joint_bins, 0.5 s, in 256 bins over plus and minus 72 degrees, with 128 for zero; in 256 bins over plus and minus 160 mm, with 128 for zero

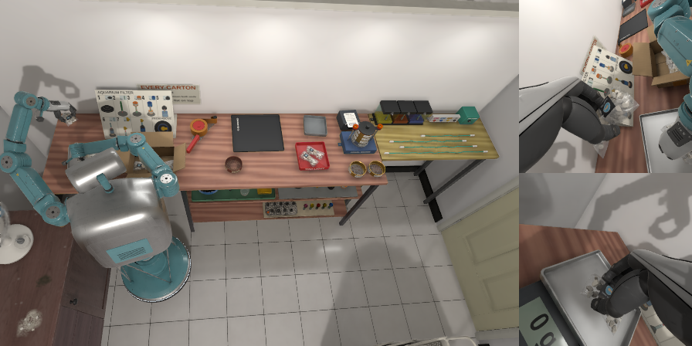R joints 93 -13 -87 75 47 -83 76, 498 170 100, 0 0 -100, 97 22 0, 20, tips 15 27 124, 21 62 126, 4 63 126. L joints 112 29 -65 64 106 -90 -26, 569 139 341, 0 0 -100, -35 94 0, 20, tips 16 -28 124, 21 -62 125, 4 -63 125. Torso joints 276. Base. Camera -697 -269 1734, 43 -25 -87, -35 -93 10

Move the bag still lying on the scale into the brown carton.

136 128 128 128 136 127 128 14 128 128 128 128 128 128 128 128 128 128 128 128 128 128 128 128 14 128 128 128 128 128 128 128 128 128 128 128 128 128
